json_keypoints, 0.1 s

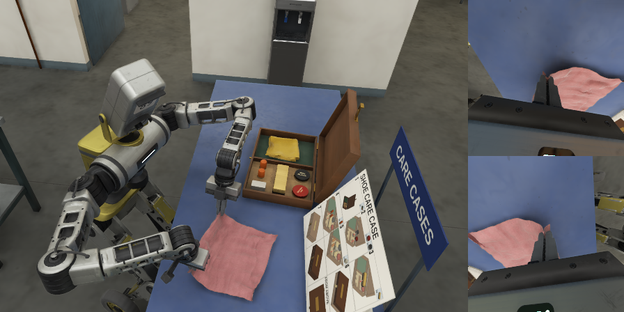R 410 -223 66, -3 25 -97, -99 -10 1, 2. L 389 4 65, 2 -25 -97, 99 10 0, 2. Base. Camera 744 -717 1037, -30 69 -66, 91 42 3
{"right": {"points": [413.7, -252.6, 182.4, 420.7, -222.0, 66.0, 398.9, -224.3, 66.2]}, "left": {"points": [386.1, 33.6, 181.5, 400.0, 5.2, 65.2, 377.9, 2.9, 65.2]}, "base": [0.0, 0.0, 0.000]}

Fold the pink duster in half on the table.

{"right": {"points": [427.6, -248.5, 227.4, 434.0, -218.2, 111.0, 414.1, -220.0, 111.2]}, "left": {"points": [403.2, 37.5, 227.5, 418.0, 9.0, 111.2, 393.2, 6.8, 111.2]}}
